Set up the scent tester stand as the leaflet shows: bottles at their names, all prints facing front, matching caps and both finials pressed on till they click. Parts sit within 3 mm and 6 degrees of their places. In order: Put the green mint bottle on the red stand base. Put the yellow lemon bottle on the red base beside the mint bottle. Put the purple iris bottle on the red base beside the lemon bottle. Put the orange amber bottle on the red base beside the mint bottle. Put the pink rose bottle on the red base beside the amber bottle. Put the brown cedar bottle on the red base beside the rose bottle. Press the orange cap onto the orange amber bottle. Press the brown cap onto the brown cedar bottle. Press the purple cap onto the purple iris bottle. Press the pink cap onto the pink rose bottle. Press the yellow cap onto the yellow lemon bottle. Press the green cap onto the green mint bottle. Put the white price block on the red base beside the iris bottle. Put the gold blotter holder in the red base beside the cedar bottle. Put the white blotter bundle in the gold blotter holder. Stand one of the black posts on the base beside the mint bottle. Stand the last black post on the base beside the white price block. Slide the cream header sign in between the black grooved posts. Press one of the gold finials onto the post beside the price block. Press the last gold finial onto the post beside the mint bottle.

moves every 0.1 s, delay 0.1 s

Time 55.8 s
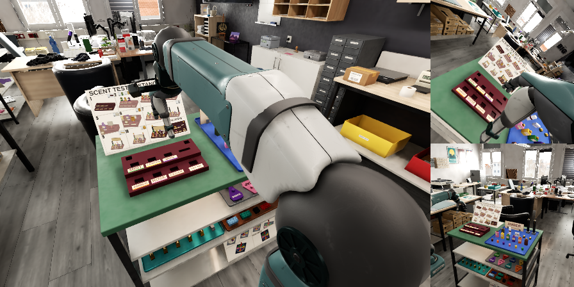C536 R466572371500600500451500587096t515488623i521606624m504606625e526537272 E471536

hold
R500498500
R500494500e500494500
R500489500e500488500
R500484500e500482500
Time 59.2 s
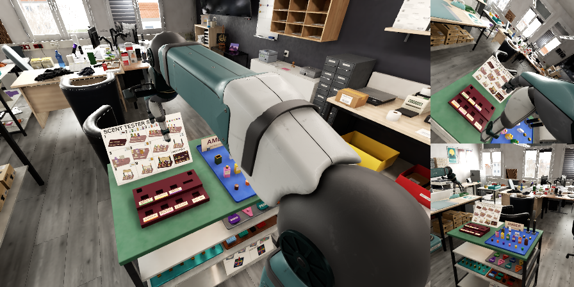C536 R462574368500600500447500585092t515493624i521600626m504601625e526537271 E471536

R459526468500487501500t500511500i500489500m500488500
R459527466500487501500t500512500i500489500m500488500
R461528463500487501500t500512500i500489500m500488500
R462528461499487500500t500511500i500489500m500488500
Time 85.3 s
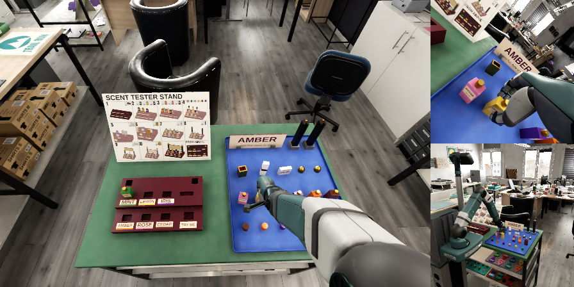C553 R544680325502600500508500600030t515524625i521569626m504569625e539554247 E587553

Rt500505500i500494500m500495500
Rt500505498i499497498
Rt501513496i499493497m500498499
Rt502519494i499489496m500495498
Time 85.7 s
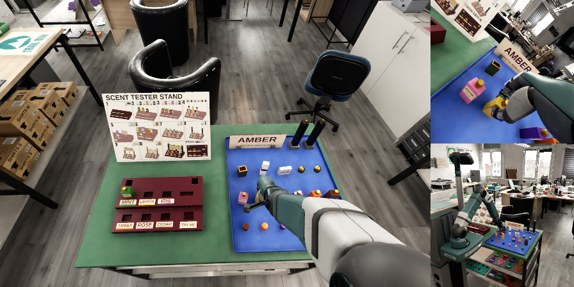C553 R544680325502600500508500600019t515530624i521563625m504564625e539554247 E587553

R500494500t502517495
R499484500i500488497m500494498
R496471501500499500500
R491460502500498500500
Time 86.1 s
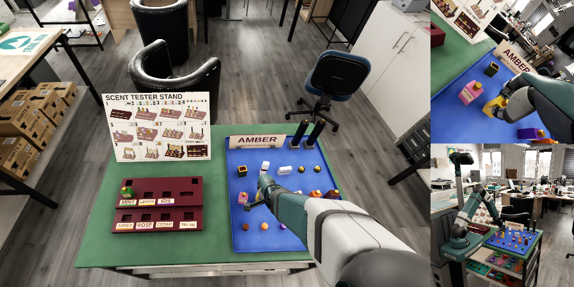C553 R543674325502600500507500600017t515531624i521563625m504564625e538551243 E587553

R485456503500497500500
R479458505500496500500
R471464507500494500500
R465472509500493500500
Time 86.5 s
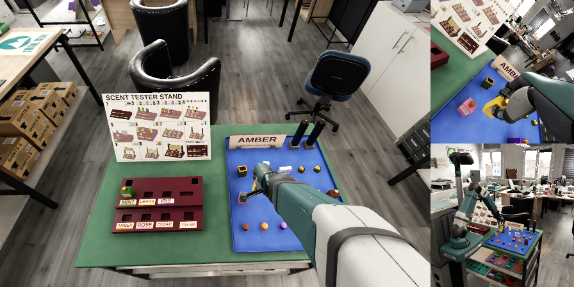C553 R537659326502600500503500600017t515531624i522563626m504564625e536545236 E587553

R464480508500493500500
R470486507500494500500
R480492504500496500500
R490497502
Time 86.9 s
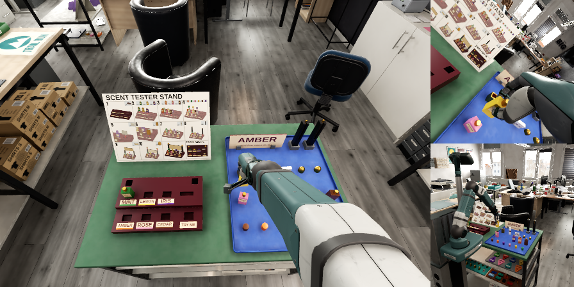C553 R524651330502600500493500600017t515531624i522563626m504564625e532543232 E587553

hold
hold
hold
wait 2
B495500500
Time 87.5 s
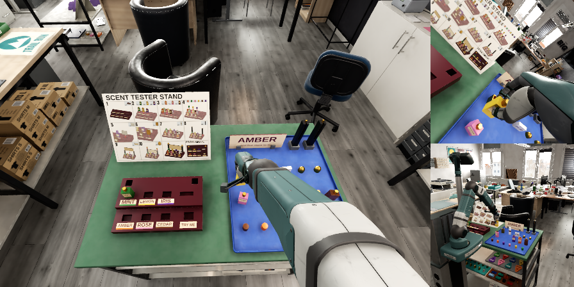C553 R523651330502600500493500600017t515531624i522563626m504564625e531543233 E587553

B486500500
B475500499
B466500498
B457500497
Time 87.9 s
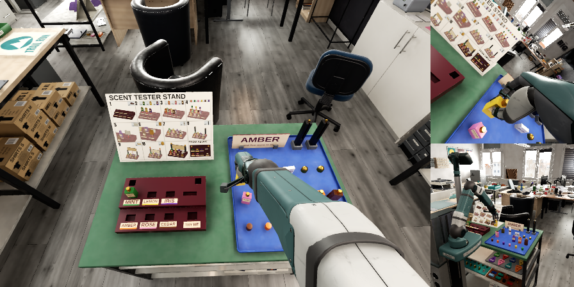C553 R522651330502600500493500600017t515531624i522563626m504564625e529543232 E587553

B448500497
B441500497
B436500497
B431500496
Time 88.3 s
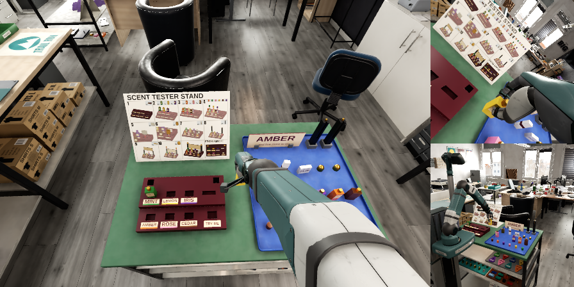C553 R522651330502600500493500600017t515531624i522563626m504564625e531543233 E587553

B429500496
B428500496
B429500496
B430501496
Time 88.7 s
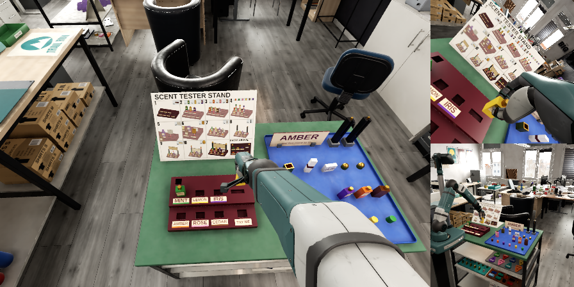C553 R523651330502600500493500600017t515531624i522563626m504564625e527543232 E587553

B434500497
B439500499
B447500498
B454500497
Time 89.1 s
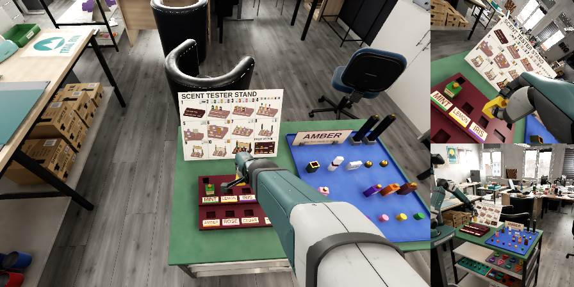C553 R523651330502600500493500600017t515531624i522563626m504564625e531543233 E587553

B462500498
B472500499
B482500499
hold
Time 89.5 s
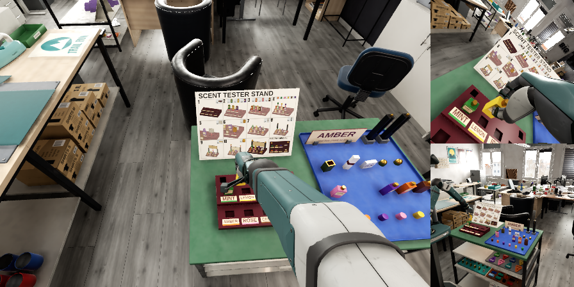C553 R523651330502600500493500600017t515531624i522563626m504564625e532543233 E587553

hold
hold
hold
hold
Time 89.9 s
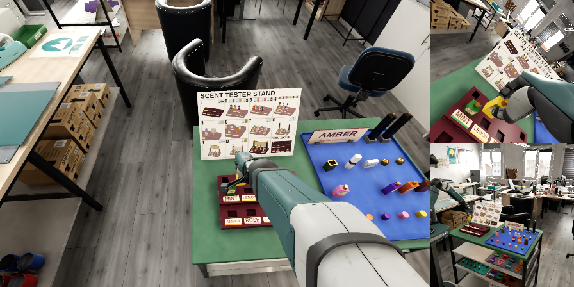C553 R522651330502600500493500600017t515531624i522563626m504564625e531543233 E587553

R509502500501500499500 B500500500
R519506501502501498500
R523518501502502498500
R521528502502502499500
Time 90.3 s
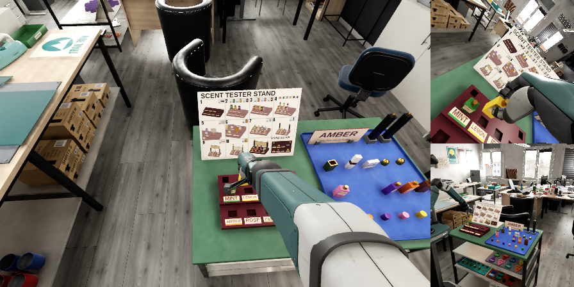C553 R526652330503600502493499600017t515531624i522563626m504564625e532543233 E587553

R513531501501502499500m500494497
R507526500
R502519499
R501514499
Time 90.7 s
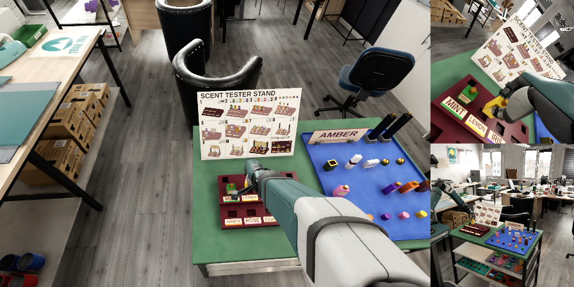C553 R532663331504600503495497600017t515531624i522563626m504564625e534547239 E587553

R500511500
R500508500
R500504500
hold
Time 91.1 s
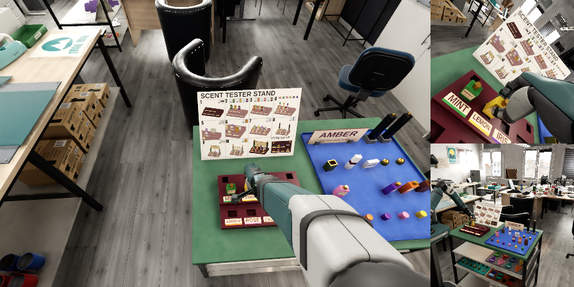C553 R532668331505600503496497600017t515531624i522563626m504564625e534550242 E587553

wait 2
R500500500
R500502499
R500505499
R500506499
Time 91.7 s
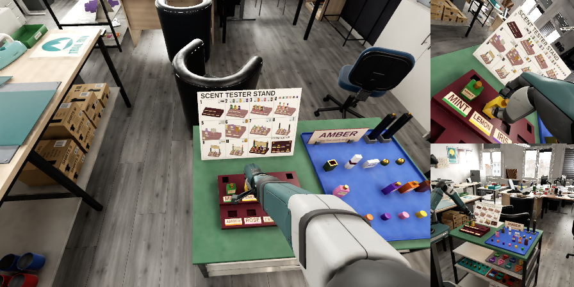C553 R532669331505600503496497600017t515531624i522563626m504564625e534550243 E587553

R500505500
R500505500
R500505500
R499505500
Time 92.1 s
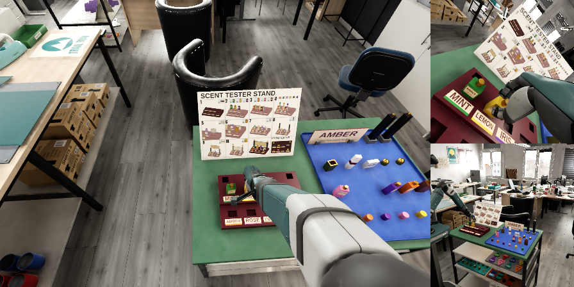C553 R532671331505600503496497600017t515531624i522563626m504564625e534551244 E587553

R499504499
R500503499
hold
R500500500
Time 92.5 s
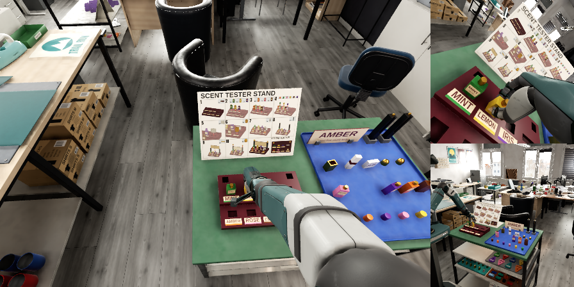C553 R532673330505600503495497600017t515531624i522563626m504564625e534552245 E587553

hold
Rt501510497i499493498m500496499
Rt500502500i500499500m500499500
R500499500t500498500i500502500m500502500
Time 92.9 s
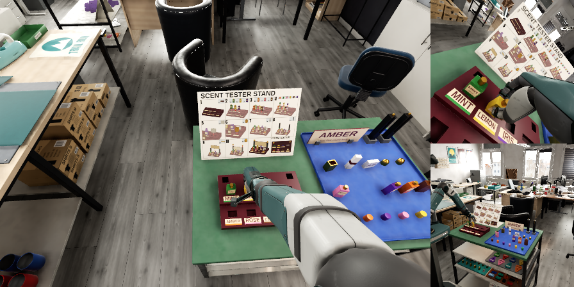C553 R532673330505600503495497600017t515531624i521563626m504564625e534552245 E587553

Rt500496500i500504500m500504500
R500495500t500493500i500508500m500508500
R500485500t500493500
R497476498500499500500m500503500
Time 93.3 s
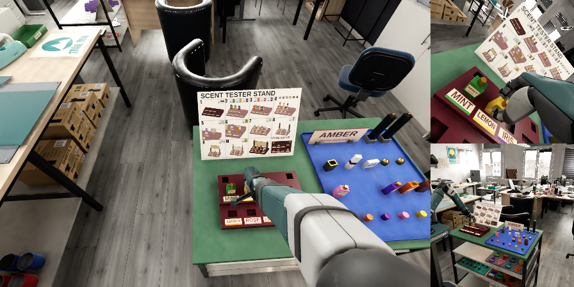C553 R532672331505600503495497600026t515527624i521567626m504568625e534552245 E587553

R490471495499496499500t500498500
R480474491499492497500
R468484486499487495500
R463495484499485494500
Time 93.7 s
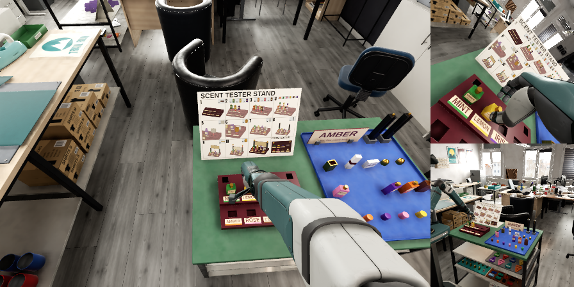C553 R528662329506600503490498599035t515522624i522572626m504571625e532546238 E587553

R467499486499487495500
R477499490499491497500
R488499495
hold
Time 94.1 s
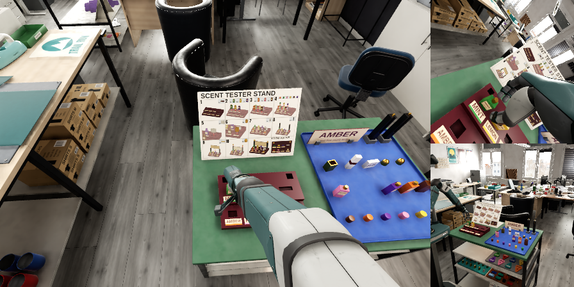C553 R516660323513599504472500596035t515522624i522572626m504571625e528544234 E587553

R499501500500500500500
hold
hold
B501500500
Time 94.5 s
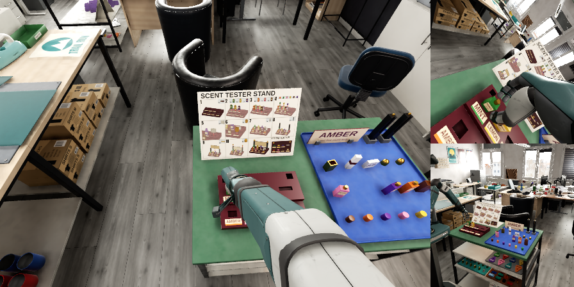C553 R515661323513599504471500596035t515522624i522572626m504571625e527544234 E587553

B505500500
B511500500
B519500501
B526500501
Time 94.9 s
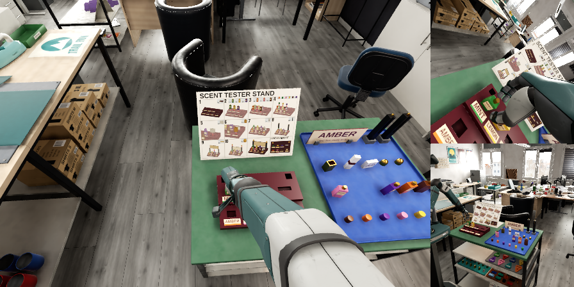C553 R515661323513599503471500596035t515522624i522572626m504571625e528544234 E587553

B533500502
B539500502
B545500502
B551500502
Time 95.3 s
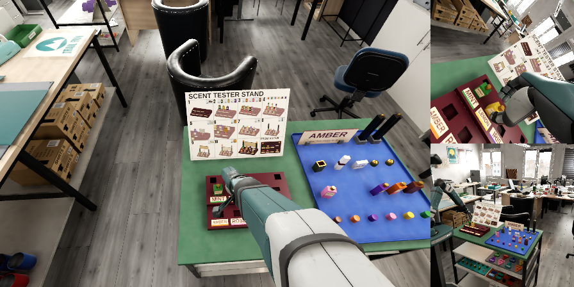C553 R515661323513599503471500596035t515522624i522572626m504571625e528544234 E587553

B557500503
B561500503
B565500503
B568500503
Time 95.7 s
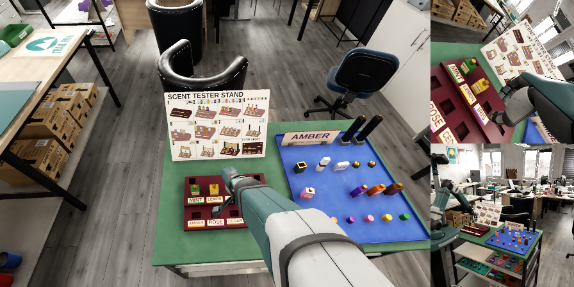C553 R515661323513599504471500596035t515522624i522572626m504571625e531544234 E587553

B571500503
B573500503
B575500503
B576501504
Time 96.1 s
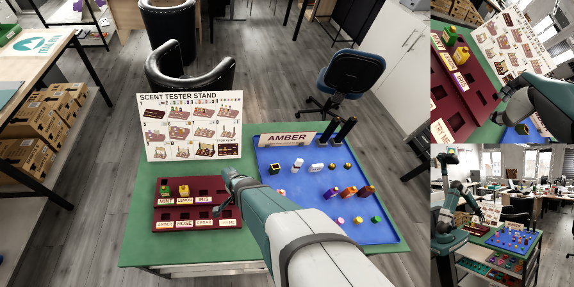C553 R515661323513599503471500596035t515522624i522572626m504571625e528544234 E587553

B576501504
B576500502
B574500501
B572500503
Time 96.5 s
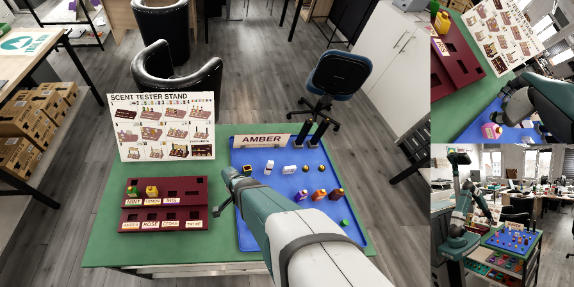C553 R515661323513599503471500596035t515522624i522572626m504571625e528544234 E587553

B570500503
B566500502
B563500503
B559500503
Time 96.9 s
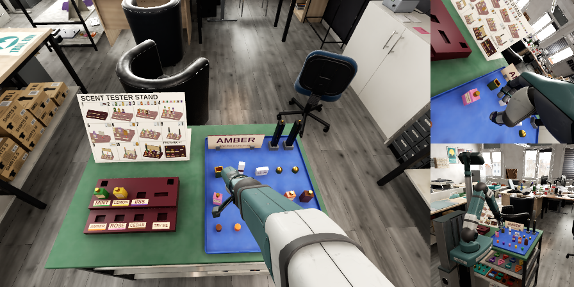C553 R515661323513599503471500596035t515522624i522572626m504571625e527544234 E587553

B554500503
B548500502
B542500502
B535500501
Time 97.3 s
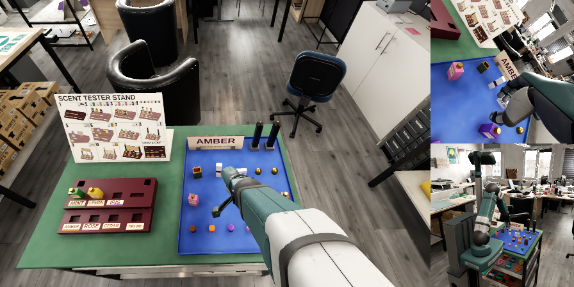C553 R515661323513599503471500596035t515522624i522572626m504571625e529544234 E587553

B529500501
B522500501
B515500501
B508500500
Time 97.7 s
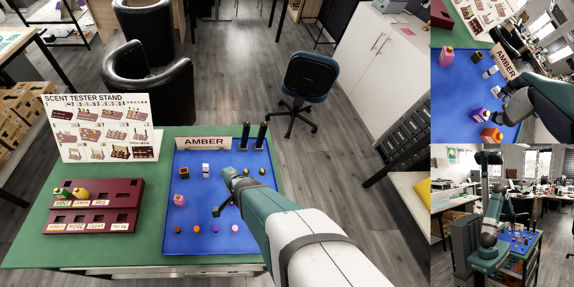C553 R515661323513599503471500596035t515522624i522572626m504571625e528544234 E587553

hold
hold
hold
hold
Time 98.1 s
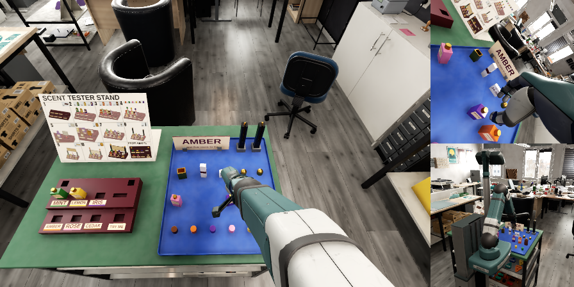C553 R515661323513599504471500596035t515522624i522572626m504571625e527544234 E587553

R500509499500501501500
R500519499500502501500
R500525499500502502500
R500526499500502501500
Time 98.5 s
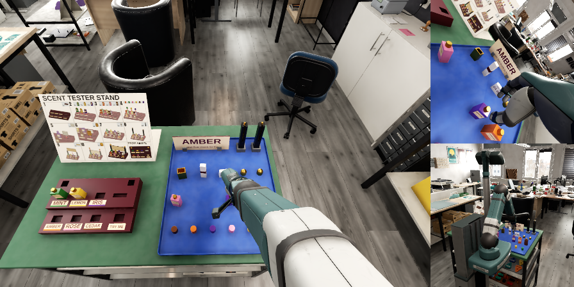C553 R515664323512599503472500596035t515522624i522572626m504571625e527545237 E587553

R500525499500501501500
R500524500
R500522500
R500519500
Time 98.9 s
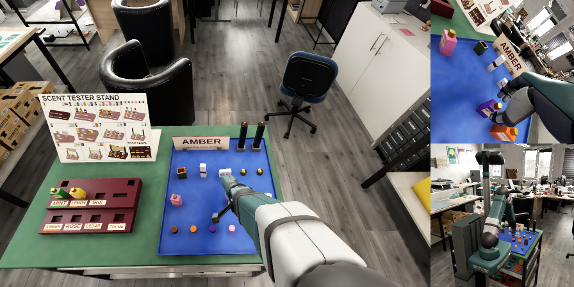C553 R515675323511599503474500596035t515522624i522572626m504571625e526551243 E587553

R500511500
R500504500
hold
R500500499
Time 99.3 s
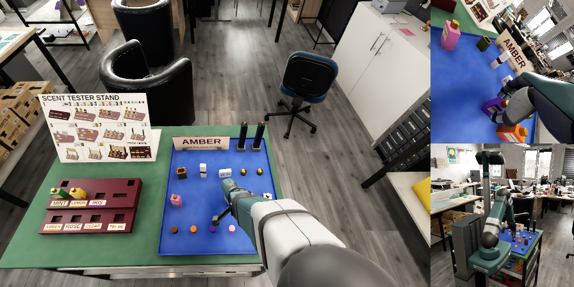C553 R515680323511599503474500596035t515522624i522572626m504571625e526554246 E587553

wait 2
Rt500512500i500487499m500489500
Rm500488500
Rt500502500i499497500m500499500
Rt501507498i499496499m500500499
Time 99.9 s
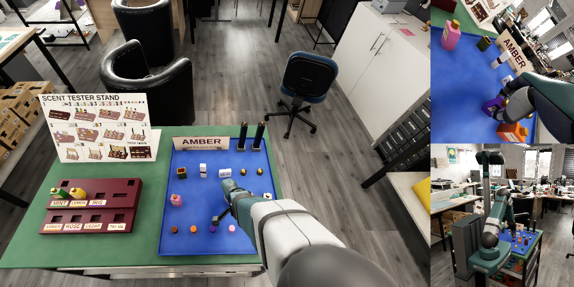C553 R515680322511599503474500596019t515529625i522563626m504564626e526554246 E587553

Rt502514495i499492497m500498498
Rt502518494i500488496m500495498
R501493500m500495498
R502481501500501500500i499487496m500494498
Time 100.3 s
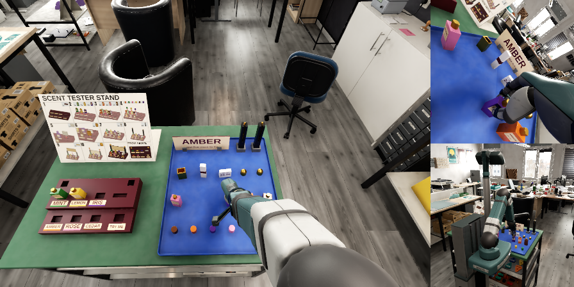C553 R515680322511599503474500596017t515532624i521563625m504564625e526554246 E587553

R506467502
R510457503500502500500
R518454505500504500500
R527457508500506500500
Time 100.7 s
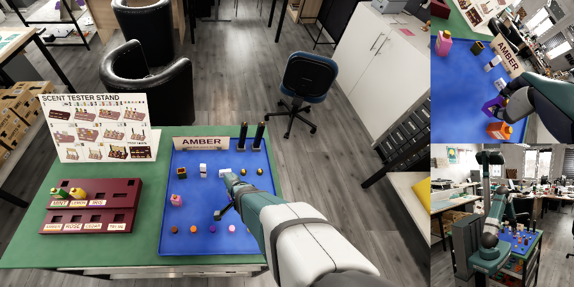C553 R518666324511599503476500597017t515531624i521563625m504564625e529545237 E587553

R537466512499508500500
R543476514499509500500
R542484514500508500500
R535488511500507500500
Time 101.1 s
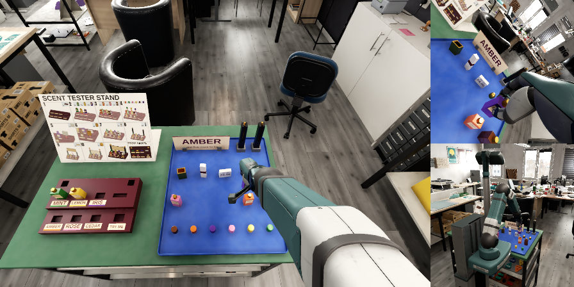C553 R533653328511599501487500599017t515531624i521563625m504564625e534543233 E587553

R524493506500504500500
R512497502
hold
hold
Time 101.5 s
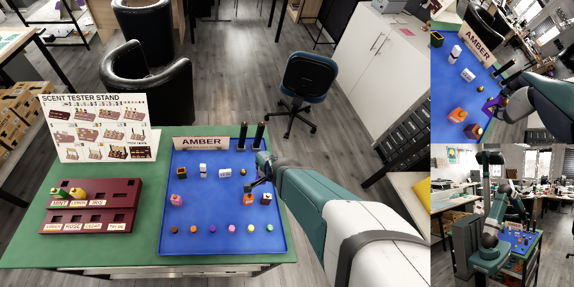C553 R540651331511599500492501600017t515531624i521563625m504564625e536543233 E587553

hold
R501499500500500500500 B499500500
B494500500
B486500500
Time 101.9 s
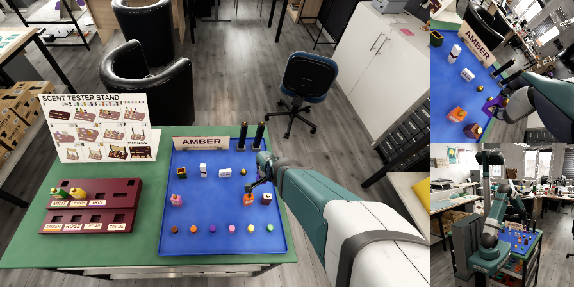C553 R541651331511599500492501600017t515531624i521563625m504564625e536543233 E587553

B478500499
B472500498
B465500497
Rt501516495 B458500497
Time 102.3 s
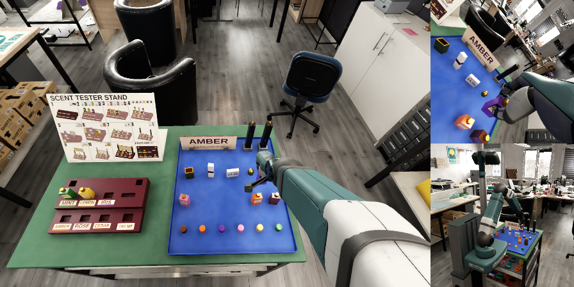C553 R541651331511599500492501600017t515531624i521563625m504564625e538543233 E587553

B452500497
B446500496
B441500495
B436500495
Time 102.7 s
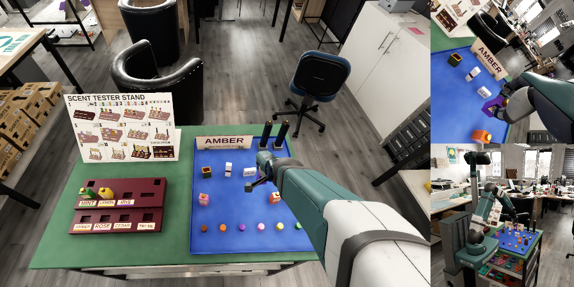C553 R541651331511599500492501600017t514531624i521563625m504564625e536543233 E587553

B433500496
B429500495
B427501495
B425501495
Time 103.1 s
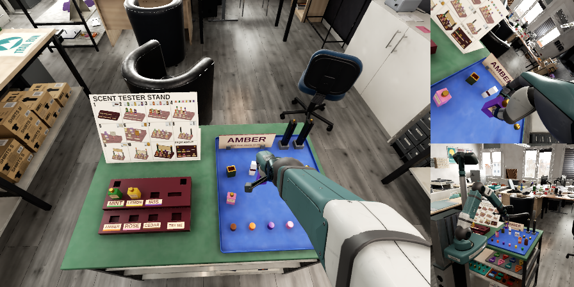C553 R541651331511599500492501600017t514531624i521563625m504564625e536543233 E587553

B424500497
B424500497
B425500495
B426501494
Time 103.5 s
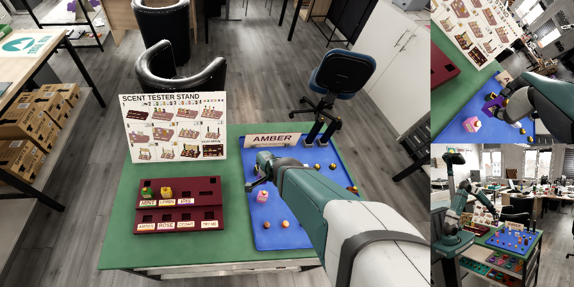C553 R541651331511599500492501600017t514531624i521563625m504564625e536543233 E587553

B428501495
R500500500 B431500497
B434500498
B438500496
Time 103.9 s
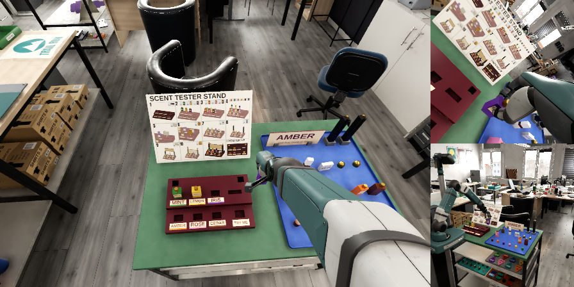C553 R541651331511599500492501600017t514531624i521563625m504564625e536543233 E587553

B442500496
B447500497
B454500497
B460500497
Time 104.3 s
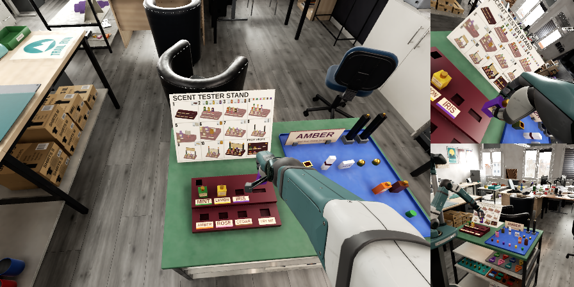C553 R541651331511599500492501600017t514531624i521563625m504564625e537543233 E587553

B467500498
B473500498
B481500499
B488500499
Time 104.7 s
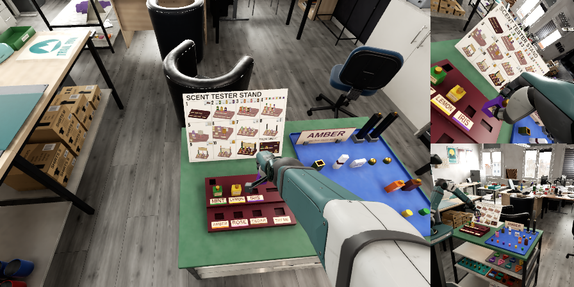C553 R541651331511599500492501600017t514531624i521563625m504564625e538543233 E587553

hold
hold
R501502500t500515495
R499513499501500500500
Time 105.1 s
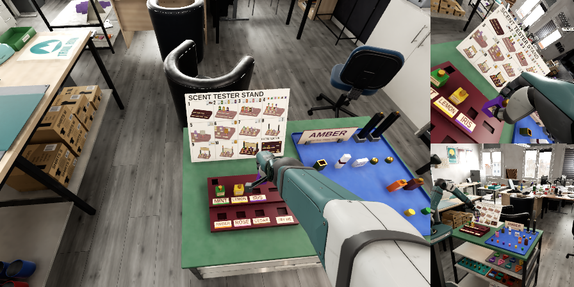C553 R541651331511599500492500600017t514531624i521563625m504564625e536543233 E587553

R498526498503500500500
R498533497503501500500
R499532498503501501500
R499525498
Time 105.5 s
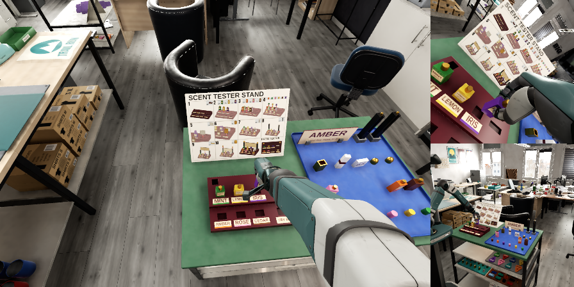C553 R540663330510599504493497600017t513531624i521562625m504564625e536547239 E587553

R499517499501500500500t503516495i500489496
R500511499
R500508499
hold
